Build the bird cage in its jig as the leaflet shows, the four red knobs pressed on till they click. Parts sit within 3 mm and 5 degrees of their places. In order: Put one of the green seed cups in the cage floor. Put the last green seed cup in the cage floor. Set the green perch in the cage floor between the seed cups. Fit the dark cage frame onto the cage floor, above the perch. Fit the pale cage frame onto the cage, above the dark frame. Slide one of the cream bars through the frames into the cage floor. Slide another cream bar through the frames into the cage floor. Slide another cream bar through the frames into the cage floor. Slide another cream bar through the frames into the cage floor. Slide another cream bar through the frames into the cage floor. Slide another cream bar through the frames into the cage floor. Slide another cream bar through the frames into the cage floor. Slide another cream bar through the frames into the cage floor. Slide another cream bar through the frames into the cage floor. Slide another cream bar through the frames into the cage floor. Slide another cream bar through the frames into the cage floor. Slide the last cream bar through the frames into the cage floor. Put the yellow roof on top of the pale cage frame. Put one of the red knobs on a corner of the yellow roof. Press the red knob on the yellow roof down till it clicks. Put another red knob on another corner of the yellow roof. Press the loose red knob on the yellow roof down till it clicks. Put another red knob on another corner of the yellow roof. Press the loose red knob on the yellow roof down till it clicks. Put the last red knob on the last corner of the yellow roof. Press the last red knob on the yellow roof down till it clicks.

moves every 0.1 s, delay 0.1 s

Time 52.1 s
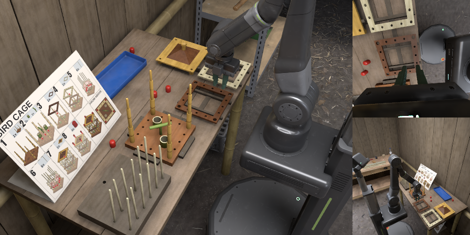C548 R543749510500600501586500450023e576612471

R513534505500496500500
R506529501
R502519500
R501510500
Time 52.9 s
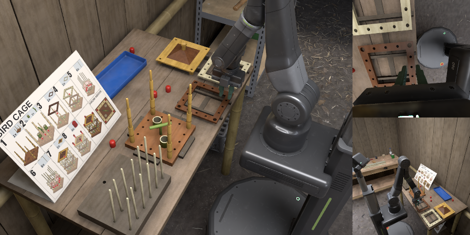C548 R549764512500600500589500454023e560618484

R500500499500500500519
R500503500
R500507500
R499513499
R499518499
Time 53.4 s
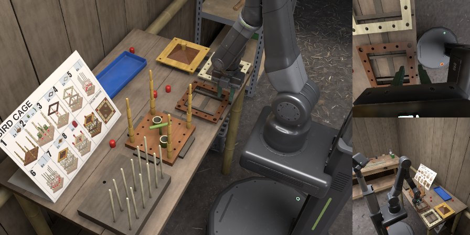C548 R548767512500600500589500454043e558619485

R500521499
R500520499
R500514499
R501508500
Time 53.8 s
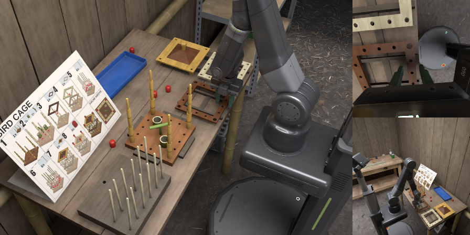C548 R548775511500600500589500454042e548625492

R501504500
hold
hold
hold
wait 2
